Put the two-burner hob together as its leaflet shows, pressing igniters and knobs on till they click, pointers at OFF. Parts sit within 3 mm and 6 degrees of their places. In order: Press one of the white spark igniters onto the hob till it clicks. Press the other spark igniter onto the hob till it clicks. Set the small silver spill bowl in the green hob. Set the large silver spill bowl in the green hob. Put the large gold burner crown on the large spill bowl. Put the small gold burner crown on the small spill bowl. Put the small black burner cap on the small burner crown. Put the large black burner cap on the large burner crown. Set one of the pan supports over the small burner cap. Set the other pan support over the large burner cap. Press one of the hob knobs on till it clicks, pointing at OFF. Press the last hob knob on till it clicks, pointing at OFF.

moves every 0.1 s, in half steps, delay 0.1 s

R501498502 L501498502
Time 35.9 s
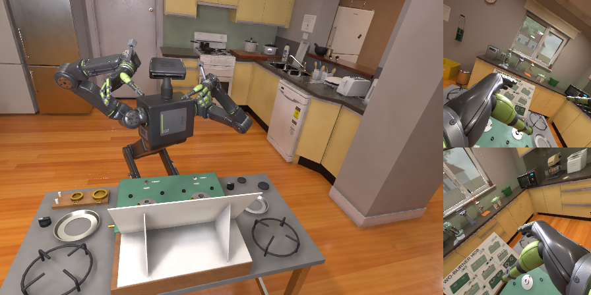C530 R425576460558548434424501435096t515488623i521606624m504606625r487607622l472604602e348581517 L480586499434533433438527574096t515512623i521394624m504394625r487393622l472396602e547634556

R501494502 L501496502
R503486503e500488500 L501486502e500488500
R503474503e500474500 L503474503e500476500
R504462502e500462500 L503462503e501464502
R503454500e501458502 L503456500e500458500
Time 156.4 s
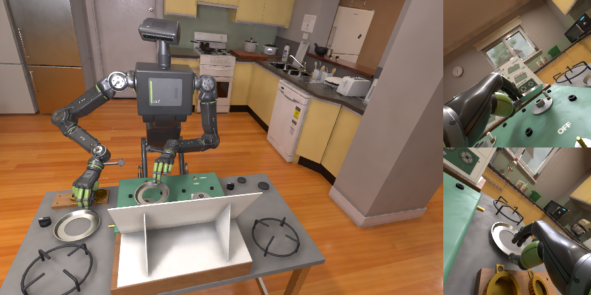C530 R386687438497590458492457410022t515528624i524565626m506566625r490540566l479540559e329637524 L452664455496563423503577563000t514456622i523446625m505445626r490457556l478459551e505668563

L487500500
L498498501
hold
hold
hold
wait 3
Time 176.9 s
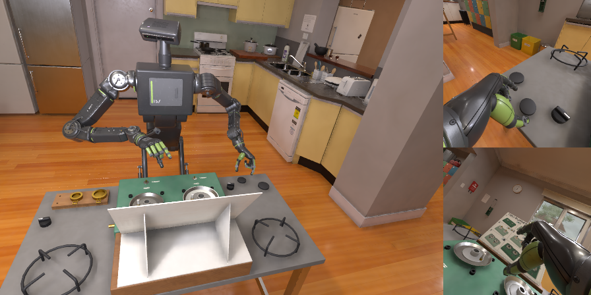C530 R458647468558561446540421453064t515495625i518601626m506545587r490540566l479539559e344646514 L554685518484577438403500526044t515494624i515413626m506456574r490460566l478461560e537637630

Rm500498495
Rm500499496
hold
R498500494501500502500
R493506485501504504500
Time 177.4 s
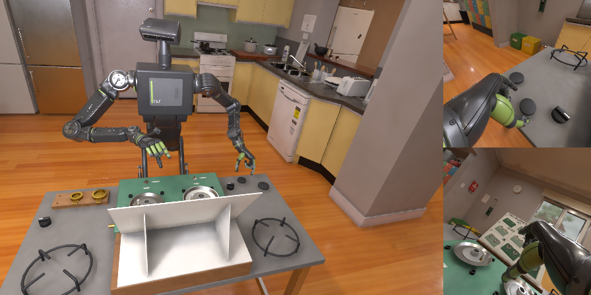C530 R458647468558561446540421453069t515488623i515601625m506544575r490540566l479539559e344646514 L554685518484577438403500526044t515494624i515413626m506456574r490460566l478461560e537637630

R487512475502510509500
R482518463503514513500
R474526451507516518500
R465532443510520521500e504492486
R458536438512522527500e507494486
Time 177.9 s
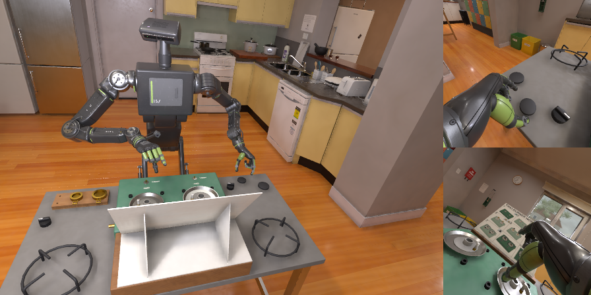C530 R454651460546568444542427446069t515488623i515601625m506544574r490540566l479539559e345644511 L554685518484577438403500526044t515494624i515413626m506456574r490460566l478461560e537637630

R451540436513524531500e509490479
R440542435517526535500e508484475
R433546439524526540500e509482474
R425544445528524542500e511480473
R421542456533520545500e510480471
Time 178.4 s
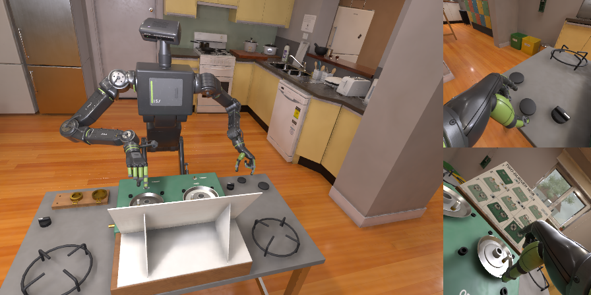C530 R438664443510585449547451427069t515488623i515601625m506544574r490540566l479539559e347641506 L554685518484577438403500526044t515494624i515413626m506456574r490460566l478461560e537637630

R419536469539516546500e511478470
R419528485546512545500e511474470
R422520501552506543500e511472470
R429510515558498538500e511470470
R434504527564488532500e509470474
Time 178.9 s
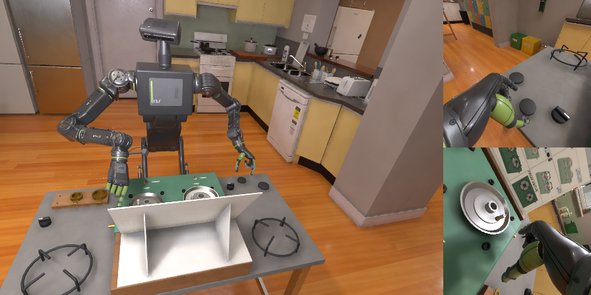C530 R414674438467593486547503412069t515488623i515601625m506544574r490540566l479539559e349634498 L554685518484577438403500526044t515494624i515413626m506456574r490460566l478461560e537637630

R440500535566482523500e505470478
R447502537566476513500e501474483
R452506536565474500500e497478487
R457508533562474487500e492480494
R464504528556476476500e489480496
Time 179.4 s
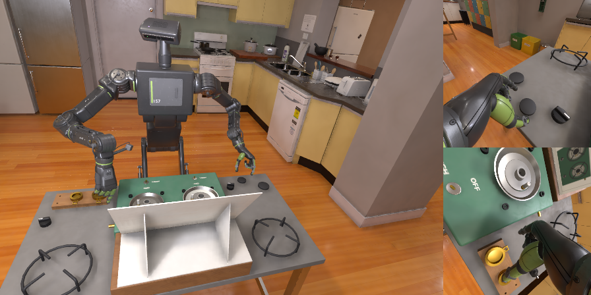C530 R398674448449580532556559441069t515488623i515601625m506544574r490540566l479539559e350627493 L554685518484577438403500526044t515494624i515413626m506456574r490460566l478461560e537637630

R470496523548478467500e489484499
R476490518541482462500e489484499
R481484511535486458500e492486499
R484478506527490454500e490488501
R487474500518492453500e490488501
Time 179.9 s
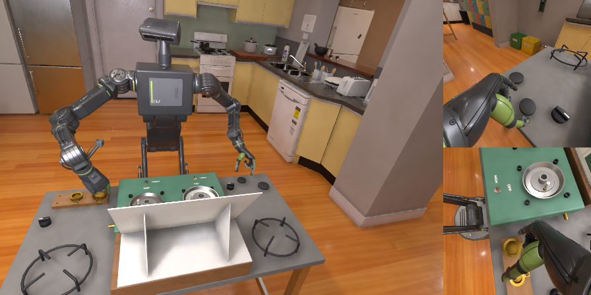C530 R391673455464574557582555481069t515488623i515601625m506544574r490540566l479539559e347622492 L554685518484577438403500526044t515494624i515413626m506456574r490460566l478461560e537637630

R487472498512494456500e492488496
R489472493509498458500e493490501
R489474491505500462500e494492500
R490476488501502467500e494492500
R491480489500502472500e496494501
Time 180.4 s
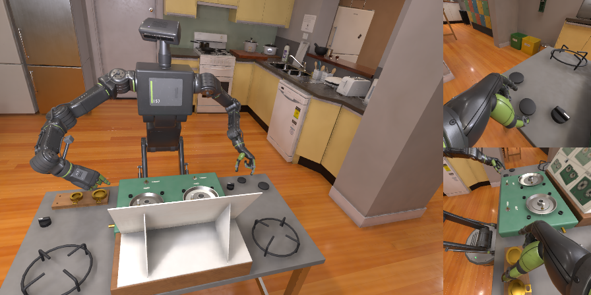C530 R389666454492576565598519490069t515488623i515601625m506544574r490540566l479539559e345619492 L554685518484577438403500526044t515494624i515413626m506456574r490460566l478461560e537637630

R494484492498502479500e496496501
R495486494498502486500e497496500
R497492497499502490500
R499496498
hold
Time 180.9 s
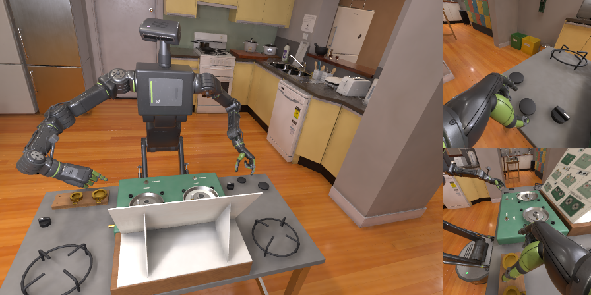C530 R388663451508577564599500488069t515488623i515601625m506544574r490540566l479539559e344618492 L554685517484577438403500526044t515494624i515413626m506456574r490460566l478461560e537638630

hold
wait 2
R500498503
R503498503
hold
hold
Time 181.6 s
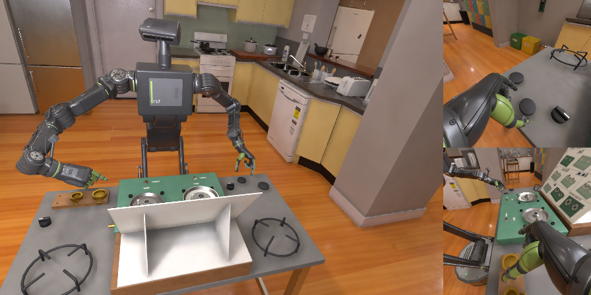C530 R388663451508576564599500488069t515488623i515601625m506544574r490540566l479539559e344618492 L554685518484577438403500526044t515494624i515413626m506456574r490460566l478461560e537637630

R500498503
R500502503t500509501i500496500
R498520501i500496500
R500542500t500507501i500498500
R501564502t500505500
R501572502i500504498
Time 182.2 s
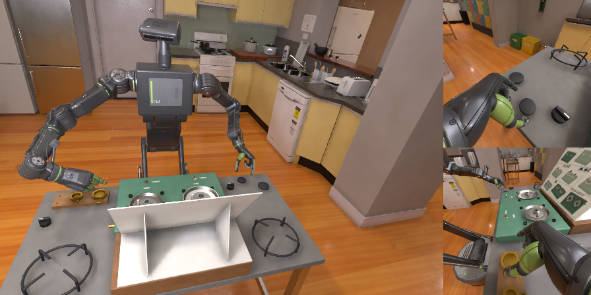C530 R388669451508576564599500488056t515497624i515593627m506544574r490540566l479539559e346620492 L554685518484577438403500526044t515494624i515413626m506456574r490460566l478461560e537637630

R498562501i500504498
R500540500498500501500t500503501
R500520500t500508501i500499500m500500498r500501498l500501498
Rt500499500i500504498m501500500r500500501l500501500
Ri500506498m500500501r500500501l500500501
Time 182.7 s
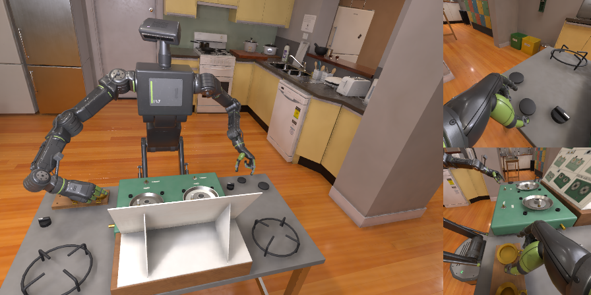C530 R388681452508576564599500488047t515505625i515590628m506544573r490540565l479539558e352625491 L554685517484577438403500526044t515494624i515413626m506456574r490460566l478461560e537637630

Rm500500501
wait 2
Ri500507498
R500498503t500506500i500502499m500500499r500500499l500500499
Rt500512501i500496501m500500497r500500497l501500497
Rt501515500i500492501m500500497
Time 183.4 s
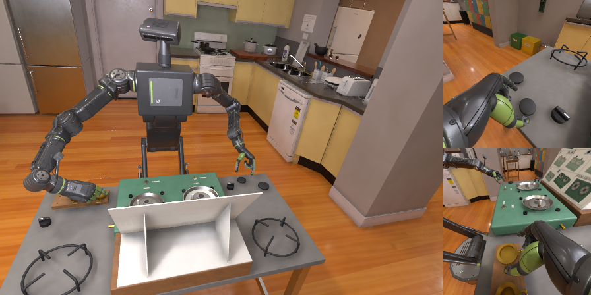C530 R388681452508577564599500488050t515504625i515592627m506544574r490540566l479539559e351625491 L554685517484577438403500526044t515494624i515413626m506456574r490460566l478461560e537637630

Rt500494500i500506498m500500501r500500501l500500501
R501502504t500489499
R501512510500502500500i499506498
R500520516500504500500t500499499i500499499m500500501
R501522517t500502500i500497500
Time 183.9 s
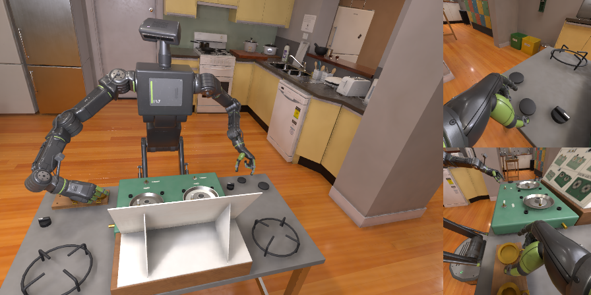C530 R388683453508577564599500487054t515501624i515595626m506543574r490540566l479539559e351626492 L554685517484577438403500526044t515494624i515413626m506456574r490460566l478461560e537637630

R501520517500502500500i500497500
R500520516t500504500i500497500
R502520514t500509500i500493500m500500498r500500498l500500498
R502516512t500502500i500499500m500501500r499500500l501500500
R502512509t500497500m500500501r500500501
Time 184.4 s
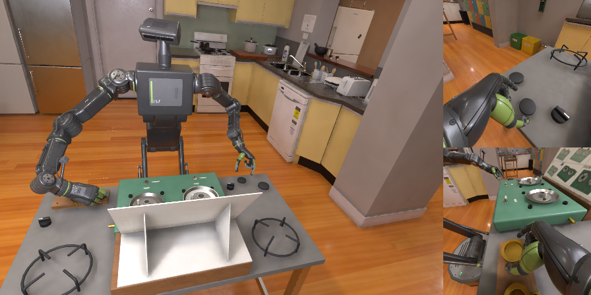C530 R389689457509576564599500486043t515508624i515588626m506544573r490540565l478539558e348629495 L554685518484577438403500526044t515494624i515413626m506456574r490460566l478461560e537637630

Rm500500501r500500501l500500501
Rt499495500
Rt498503500i500497500
hold
Ri500497500
Rt498504500i500497500
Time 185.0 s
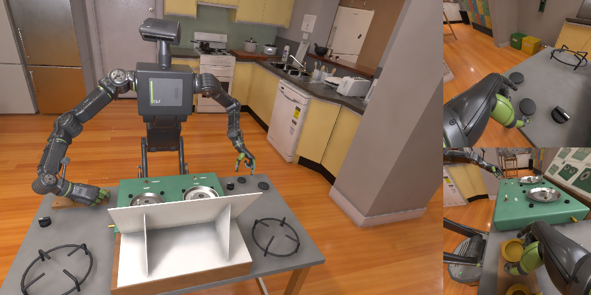C530 R389690458509577564599501486045t517506625i515588626m506544574r490540566l478539559e348630496 L554685518484577438403500526044t515494624i515413626m506456574r490460566l478461560e537637630

Rt498504500i500497500
Rt498504500i500496500
Rt498499500i500496500
Rt498499500i500496500
Ri500496500
Ri500495500
Rt498501500i500499500
Rt498507500i500494499m500500499r500500499l501500499
Rt499513499i501488498m500500497r500500497l501500497
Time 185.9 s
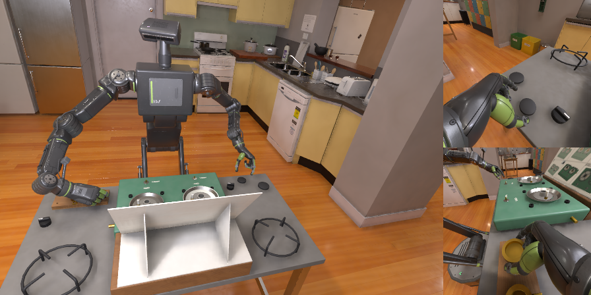C530 R389690458509577564599501486041t517506625i515580626m506544574r490540566l478539559e348630496 L554685518484577438403500526044t515494624i515413626m506456574r490460566l478461560e537637630

Rt499516499i501485498
Rm500500497r500500497l501500497
Rt498515499i501484498m500500497r500500497
Rm500500497r500500497l501501498
Rt499514499m500500497r500500497l500500498
hold
